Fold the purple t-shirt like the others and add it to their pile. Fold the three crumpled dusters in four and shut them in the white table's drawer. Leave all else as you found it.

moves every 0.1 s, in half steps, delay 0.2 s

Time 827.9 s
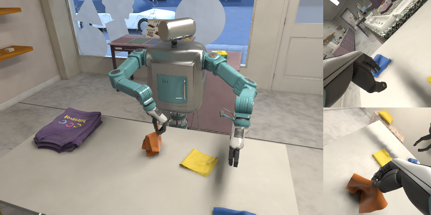C529 R489670502479597509591523464000t515547622i523556625m504556625e435619561 L568661433500600499533500594040t515480624i521426625m504425626e602622522

R522522493
R522522495
R522522495
R520524493
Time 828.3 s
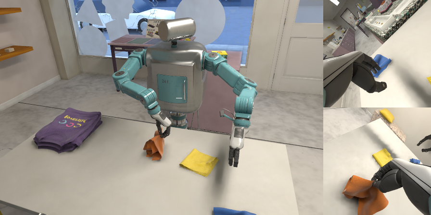C529 R495675500477597509590524465000t515547622i523556625m504556625e442621559 L568661433500600499533500594040t515480624i521426625m504425626e602622522

R520524493
R520524493
R522524495
R520524495
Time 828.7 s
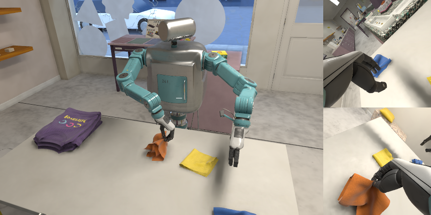C529 R499680499477597509590524465000t515547622i523556625m504556625e446623558 L568661433500600500533500594040t515480624i521426625m504425626e602622522

R520524495
R518522493
R518522495
R518522495
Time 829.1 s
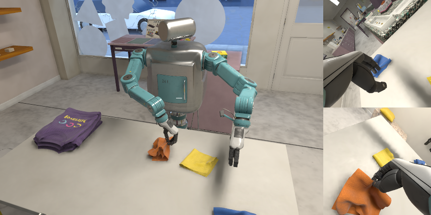C529 R504686497478597509590524465000t515547622i523556625m504556625e453626558 L568661433500600499533500594040t515480624i521426625m504425626e602622522

R518522495498500498500
R518520495
R518520495
R518520493
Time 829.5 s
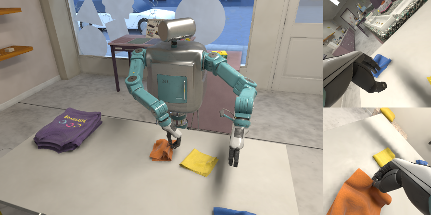C529 R507690496478597508591523464000t515547622i523556625m504556625e459628558 L568661433500600499533500594040t515480624i521426625m504425626e602622522

R516520495
R510512496
R504504498500500498500
hold
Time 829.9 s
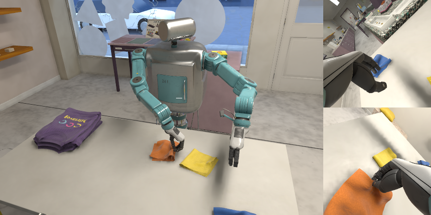C529 R511694495479597508591523464000t515547622i523556625m504556625e465629558 L568661433500600500533500594040t515480624i521426625m504425626e602622522

hold
hold
hold
hold
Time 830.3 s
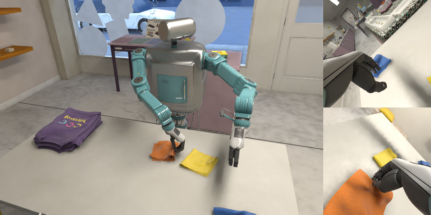C529 R511694495479598508591522464000t515547622i523556625m504556625e466630558 L568661433500600499533500594040t515480624i521426625m504425626e602622522

hold
R500500500498500498500
R500498500498500496500t504520490i497483492m500491496
R500498500498500496500t502504498i498493497m500498499
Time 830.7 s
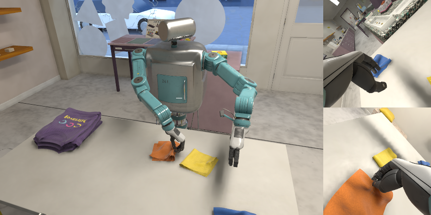C529 R511694495480598508591521464000t515547622i523556625m504556625e465630558 L568661433500600500533500594040t515480624i521426625m504425626e602622522

R502498500498500494500t501491502i499500499m500502500
R502498500498500494500t501484503i499506500m501507501
R502498500498500494500t501488502i499502500m501503500
R502496500498500494500t501487501i499508500m500507500
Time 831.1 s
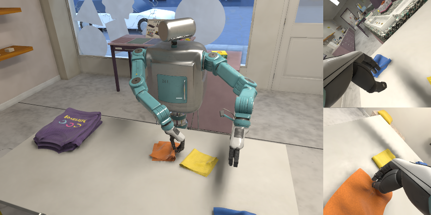C529 R512694495483598507592518464000t515542623i522557625m504557625e463630559 L568661433500600500533500594040t515480624i521426625m504425626e602622522

R502494498498500494500t500496500i500502500m500502500e488494500
R502490498496502494500t500495500i500506500m500505500e482494499
R502484498496506494500t500499500i500503500m500502500
R504480500496506492500t500497500i500504500m500504500
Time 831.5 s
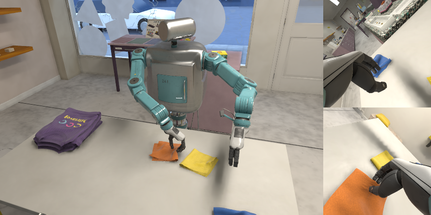C529 R512693494488599504592513463019t515529624i521563625m504564625e459630559 L568660433500600499533500594040t515480624i521426625m504425626e602622522

R504478498496506490500
R502476496496506490500t500497500i500503500m500503500
R502474496498508492500t500497500m500502500
R498470496498518494500
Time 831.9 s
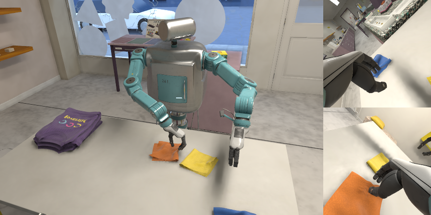C529 R513689494494600502591507459025t515527624i521567625m504567625e455630559 L568661433500600500533500594040t515480624i521426625m504425626e602622522

R496468496498528496500t500498500i500502500m500502500
R490466494498532498500
R490464492498534498500t500498500
R490464492498534498500t500499500m500501500
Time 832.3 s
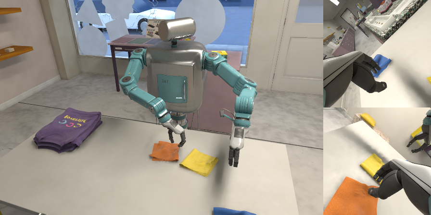C529 R513682493498600501584502446030t515524624i521569625m504569625e449629559 L568661433500600500533500594040t515480624i521426625m504425626e602622522

R490464492498534498500t500498500i500501500m500501500e480470497
R490464492500534498500t500499500m500501500e484468497
R490466490500534498500t500499500i500501500m500501500
R490472488500532498500
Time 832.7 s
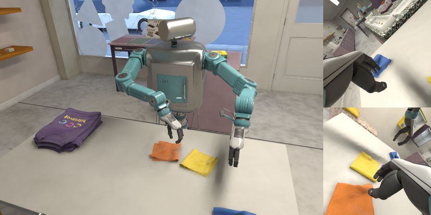C529 R510673491500600500565500424033t515523624i521571625m504571625e443622559 L568661433500600499533500594040t515480624i521426625m504425626e602622522

R490476486500532500500t500499500i500501500m500501500
R490478486500532500500
R491480484500532500500
R491480482500530500500
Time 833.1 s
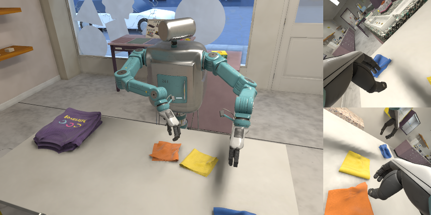C529 R509668488500600500548500412034t515522624i521571625m504572625e442619558 L568661433500600499533500594040t515480624i521426625m504425626e602622522

R491482484500528502500
R494488490500518502500
hold
R500500500
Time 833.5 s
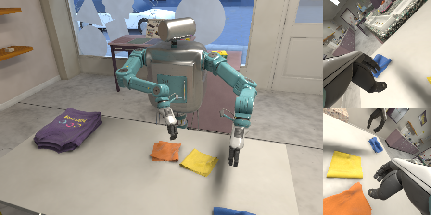C529 R507664485500600500528500404035t515522624i521572625m504572625e445616558 L568661433500600499533500594040t515480624i521426625m504425626e602622522

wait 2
L500500502 B501501500
L496500504 B501503500
L494502506 B502504500
L494500510 B503505500
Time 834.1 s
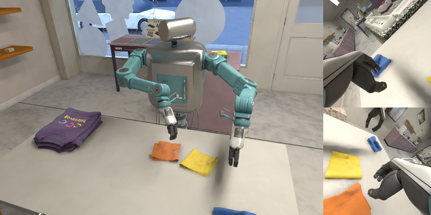C529 R507664484500600500527500404035t515522624i521572625m504572625e446615557 L568660433500600499533500594040t515480624i521426625m504425626e603622522

L492500512 B504506500
L488500514 B505507501
L485500516 B505508501
L483502517 B506510500
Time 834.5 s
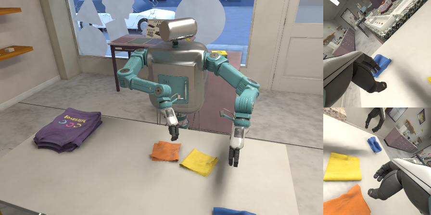C529 R509664482500600500527500404035t515522624i521572625m504572625e448615554 L568660433500600499533501594040t515480624i521426625m504425626e607623520

L483502519 B506511500
L481500519 B507511501
L481500523 B508512501
L479500523 B508513500
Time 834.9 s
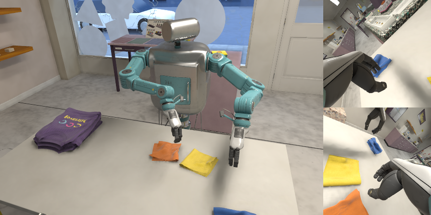C529 R512664478500600500527500404035t515522624i521572625m504572625e450615551 L568661433500600499533500594040t515480624i521426625m504425626e611624518

L479502523 B508513500
L477500525e510496504 B508513501
L477498525 B508513501
L477498523 B508514501
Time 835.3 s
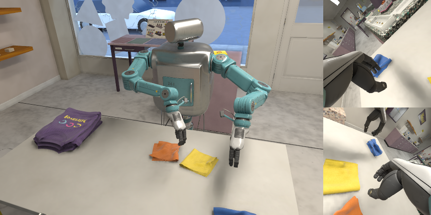C529 R517664472500600500528500404035t515522624i521572625m504572625e456615544 L568661433501600499533500594040t515480624i521426625m504425626e619624513

L477500525 B508514501
L479500525 B508513501
L479500523 B508512500
L479500521 B508512500
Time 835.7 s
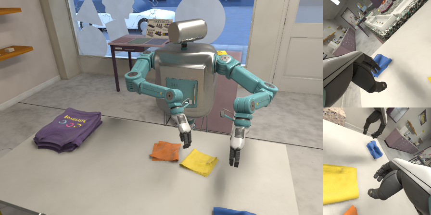C529 R522664467500600500528500404035t515522624i521572625m504572625e461615539 L569661433500600499533501595040t515480624i521426625m504425626e625625509

L481500519502502500500 B507511500
L483500519 B506510501
L483500517 B505509501
L485500516 B505508500
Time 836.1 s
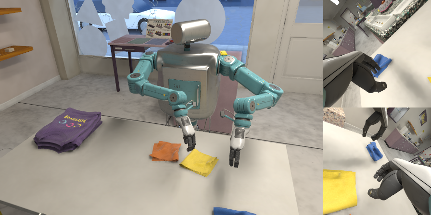C529 R526664462500600500528500404035t515522624i521572625m504572625e463615535 L568661432500600500533500594040t515480624i521426625m504425626e628625505

L490500514 B504507500
L490500510 B504506500
L494500508 B503504500
L494500506 B502503500
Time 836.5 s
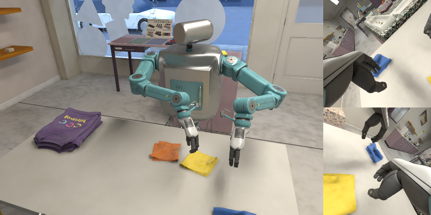C529 R528664459500600500528500404035t515522624i521572625m504572625e466615532 L568661432500600500533500594040t515480624i521426625m504425626e631625502

hold
hold
hold
hold
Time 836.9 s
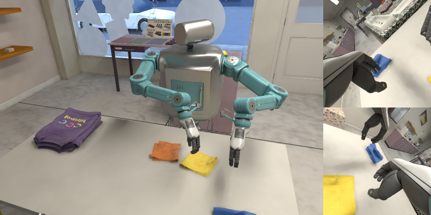C529 R529664458500600500528500404035t515522624i521572625m504572625e467615530 L568661432500600500533500594040t515480624i521426625m504425626e632626501

hold
R486494502498508490500 L494508492496502502500
R472488505497518480500t500501500 L489514482492502504500m500501500
R464486507497522476500t501500500 L483518479490502504500
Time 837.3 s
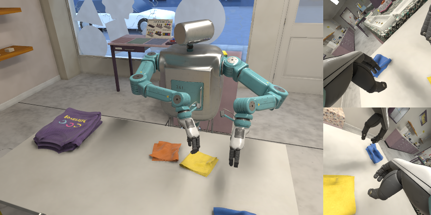C529 R528664459502600500526499403035t515522624i521572625m504572625e465616531 L568661432500600499534501594040t515480624i521426625m504425626e632626501

R464486507497522476500 L485518479490502504500
R466486505497520476500i500499500m500499500 L487520480490504504500
R466488505497520476500i500501500m500500501 L487518478490504504500i500501500
R466488507497520476500t500504500i500498500m500499500 L485518477490502504500
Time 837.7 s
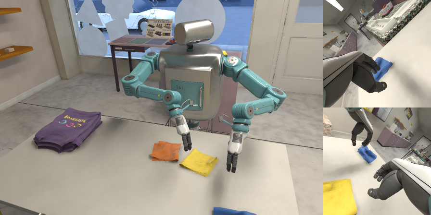C529 R522661460518598496511493401035t515522624i521572625m504572625e456618534 L565664427497600493535508593039t515480624i521426625m504426626e630628500

R466488507497522478500t499501500i500499500m500499500 L483518479490502504500
R466486505497522478500t500505499i500497500m500498499 L485518479490504504500
R468488505497520476500t500499500i500499500m500499500 L487518478490504506500t500499500m500501500
R468488507497520476500e463514527 L487518478490502506500
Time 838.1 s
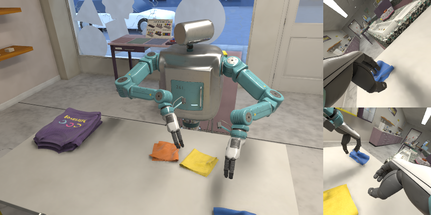C529 R515658461535593488492490401031t515524624i521570625m504571625e445623540 L561669422494599485537516591039t515480624i521427625m504426626e627632500

R466488507497522476500t500498500 L485518479490502504500
R466488507497522476500 L485518479488502504500
R466490507497520476500t500499500 L485518479488504504500
R468488507495520478500t500504500i500498500m500498500 L487518478490504504500t500499500i500501500
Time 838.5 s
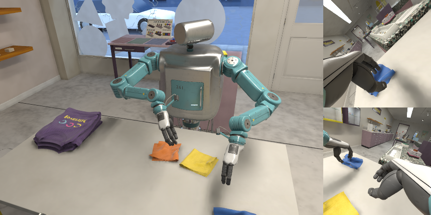C529 R509655462547586480477490403031t515524624i521570625m504570625e439625544 L558672418491597479538523589038t515479624i521427625m504427626e625634500

R470488507497520478500t500501500i500499500m500499500 L487516480492502504500
R482494503498512486500t500504499i500497499m500498499 L492510488494500504500
Rt500499500i500501500m500501500 L498504496
Rm500501500
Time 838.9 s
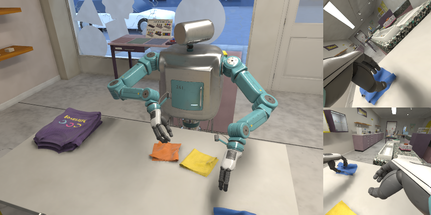C529 R502652463557576470461493408028t516526624i521568625m504569625e433631551 L555676413487595472539531587036t515479624i521428625m504427626e621637500

R500500500 L500500500
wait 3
R498500500
hold
hold
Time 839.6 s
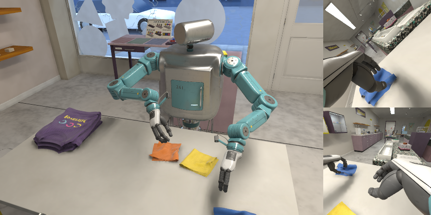C529 R502652463557576470461493408030t515525624i521569625m504570625e433631551 L555676413487595472539531587036t515479624i521428625m504427626e621637500

hold
L494514492498494500500
L487530482496486500500m500501500
L483536477496482502500
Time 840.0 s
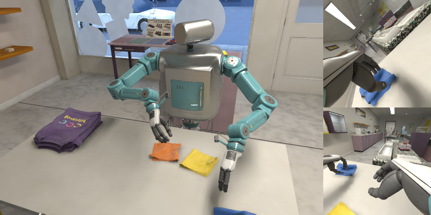C529 R502652463557576470461492408030t515525624i521569625m504570625e433631551 L555677412488595471538532587036t515479624i521428625m504427626e620638500

L485534477496482502500
L487534480496484502500t500499500i500501500
L487534480494484500500
L489530482496488500500
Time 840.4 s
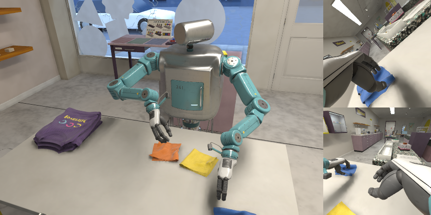C529 R502652463557576470461493408030t515525624i521569625m504570625e433631551 L551684407490594467526534590036t515479624i521428625m504428626e611643499

L492526488498494500500
L494522492500496500500
L496522494500496500500
L496520492
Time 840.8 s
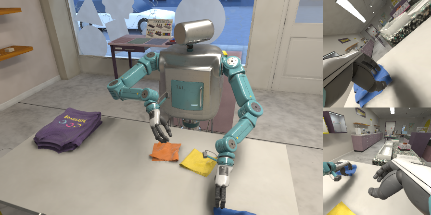C529 R502652463557576470461493408030t515525624i521569625m504570625e433631551 L549690404492594465520535591035t515478624i521429625m504428626e604645499

L496520494500498500500
L496516496
L498514496
L500514496
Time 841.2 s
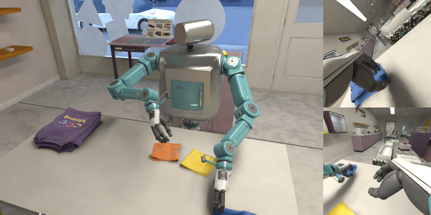C529 R502652463557576470461493408030t515525624i521569625m504570625e433631551 L548694403493593465519536592035t515478624i521429625m504428626e600646500

L498512498
hold
L500502500
hold
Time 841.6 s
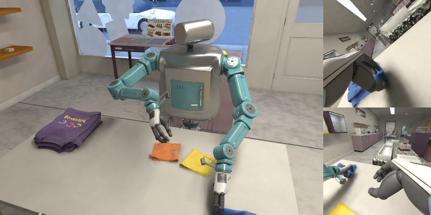C529 R502652463557576470461493408030t515525624i521569625m504570625e433631551 L548696402493593465519536592035t515478624i521429625m504428626e598647500

hold
L500502498t500498500i500502500m500503500
Lt500494499i500504499m500503499
L500502498t501483496i500510498m500506498
L500502498t502480495i499512497m500507498
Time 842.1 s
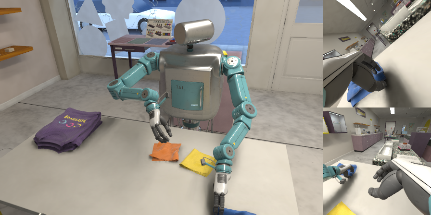C529 R502652463557576470461493408030t515525624i521569625m504570625e433631551 L548697402493593465519536592031t515476624i521431625m504430625e598646500

L500502498502500500500t503475491i499516495m501509497
L498502498t499506503i500498502m500501501
L498502498t499511504m500497502
L500504498t500498500i500503500m500501501
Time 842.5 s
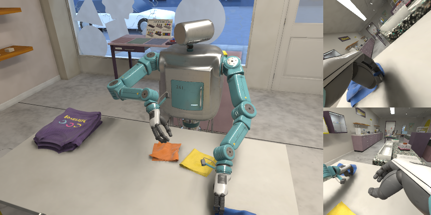C529 R502652463557576470461493408030t515525624i521569625m504570625e433631551 L548697402493594466519535592003t517458620i520441623m504438623e597646499

L500502498502498498500t502477491i500516494m500509497
L500502500t503473489i499518493m500511496
Lt499509503i500495502m500501501
L502502500t499504502i500499501m500497502
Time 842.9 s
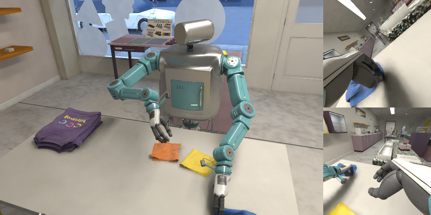C529 R502652463557576470461493408030t515525624i521569625m504570625e433631551 L548698401494594467518534592000t516456621i521443623m504442623e595646499

L500502498502500500500t501491497i500508497m500502500
Lt503475489i499518493m500508497
Lt503474487i499518492m501509496
L500502500m501508496
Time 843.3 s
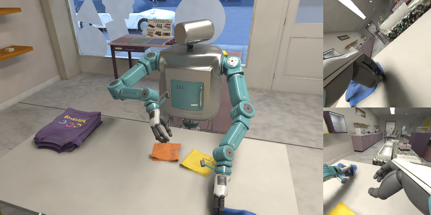C529 R502652463557576470461493408030t515525624i521569625m504570625e433631551 L548698401494594468518533593000t516457622i520443624m504443624e595645499

Li500519492m501507497
hold
Lt504476488
Lt505475487i502520491m500507497
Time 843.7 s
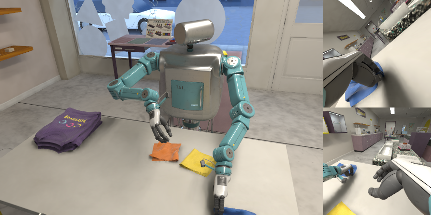C529 R502652463557576470461493408030t515525624i521569625m504570625e433631551 L548698401494594468518533593000t514456621i517442624m505445623e595645499

hold
Li502521491m500508497
hold
hold
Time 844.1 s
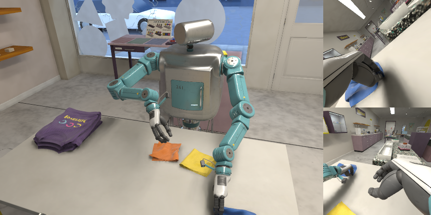C529 R502652463557576470461493408030t515525624i521569625m504570625e433631551 L548698401494594468518533593000t515455621i520442624m504445623e595645499

Lt504475487m500508496
hold
hold
L500502500i498521490
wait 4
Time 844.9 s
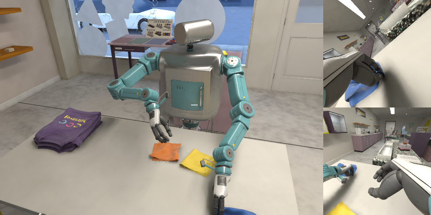C529 R502652463557576470461493408030t515525624i521569625m504570625e433631551 L548699401494594468518533593000t517455622i524443625m504446623e595645499

L500490502
L502478502
L504470502e524488493
L506470502
R500500500500502500500 L504472502
